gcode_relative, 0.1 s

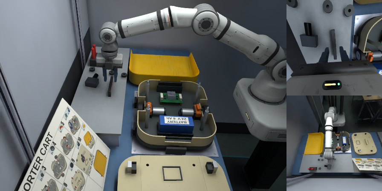R 789 -21 147, 0 0 -100, -100 -1 0, 35. Base. Camera 664 857 769, -3 -78 -63, -100 -1 6

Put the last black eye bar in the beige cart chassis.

G91 G1 X0.5 Y0.5 Z-9.4
